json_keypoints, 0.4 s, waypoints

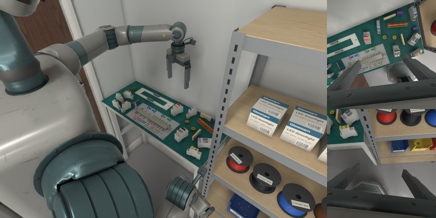R 372 -161 133, 46 12 -88, 3 -99 -12, 128. L 641 292 335, 0 0 -100, 0 -100 0, 128. Base. Camera 90 -370 883, 42 63 -66, 80 -59 -5
{"right": {"points": [316.9, -175.1, 238.4, 370.3, -87.6, 141.6, 374.6, -234.5, 124.3]}, "left": {"points": [640.9, 292.2, 454.8, 640.6, 218.0, 335.0, 640.6, 366.0, 334.7]}, "base": [0.0, 0.0, 0.000]}

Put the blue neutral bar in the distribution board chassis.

{"right": {"points": [316.8, -175.3, 238.2, 370.3, -87.7, 141.6, 374.6, -234.6, 124.1]}, "left": {"points": [640.9, 291.9, 454.9, 640.8, 217.8, 335.0, 640.7, 365.8, 334.8]}, "base": [15.0, 58.0, -0.085]}
